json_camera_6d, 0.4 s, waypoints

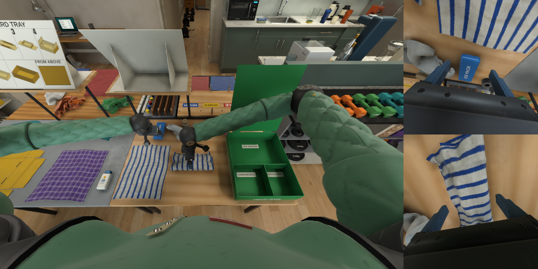R -60 134 778, -1 61 79, 0 79 -61, 110. L -300 4 841, -1 27 96, -100 -1 0, 90. Base. Head 0 52. Camera 764, 0 -61 -79
{"right": {"position": [-0.060, 0.134, 0.778], "rotation": [1.000, 0.008, 0.002, -0.005, 0.794, -0.608], "gripper": 0.110}, "left": {"position": [-0.300, 0.004, 0.841], "rotation": [-0.008, 0.963, -0.269, -1.000, -0.009, -0.003], "gripper": 0.090}, "base": [0.000, 0.000, 0.000], "head": [0.002, 0.906]}

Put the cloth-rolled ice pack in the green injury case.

{"right": {"position": [-0.060, 0.154, 0.801], "rotation": [1.000, 0.007, 0.002, -0.004, 0.793, -0.609], "gripper": 0.110}, "left": {"position": [-0.301, 0.004, 0.842], "rotation": [-0.008, 0.963, -0.270, -1.000, -0.009, -0.003], "gripper": 0.090}, "base": [0.000, 0.000, 0.000], "head": [-0.010, 0.889]}
